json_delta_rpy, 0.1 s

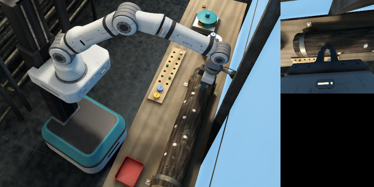R 682 201 147, -11 -2 -99, 19 -98 0, 18. Base. Camera 839 -567 1161, -30 47 -83, 84 54 0

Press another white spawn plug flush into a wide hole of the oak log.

{"arm": {"position": {"x": 0.5, "y": 0.3, "z": 4.5}, "grip": 0.23}}
